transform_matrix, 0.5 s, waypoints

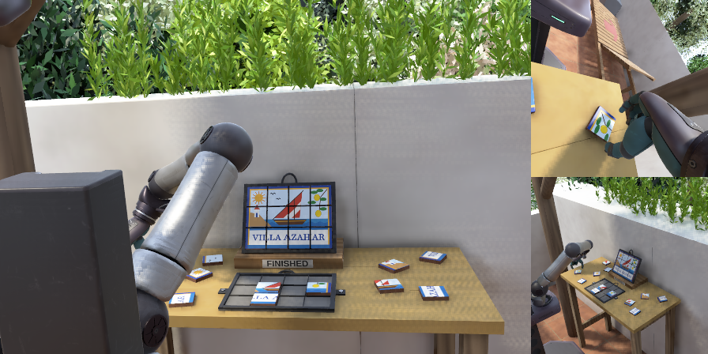R 458 198 40, 9 15 -98, -80 60 2, 43, tips 15 7 124, 15 87 125, 6 44 74, -10 40 66, -21 39 59. Base. Camera -634 -350 500, 96 17 -20, 16 -98 -6
matrix: -0.595 -0.798 0.092 0.458 -0.784 0.602 0.149 0.198 -0.174 0.017 -0.985 0.040; gripper: 0.043; thumb: 0.015 0.007 0.124; index: 0.015 0.087 0.125; middle: 0.006 0.044 0.074; ring: -0.010 0.040 0.066; little: -0.021 0.039 0.059
base: 0.000 0.000 0.000

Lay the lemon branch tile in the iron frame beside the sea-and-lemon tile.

matrix: -0.595 -0.798 0.091 0.457 -0.785 0.602 0.148 0.197 -0.174 0.017 -0.985 0.016; gripper: 0.042; thumb: 0.015 0.010 0.124; index: 0.015 0.083 0.125
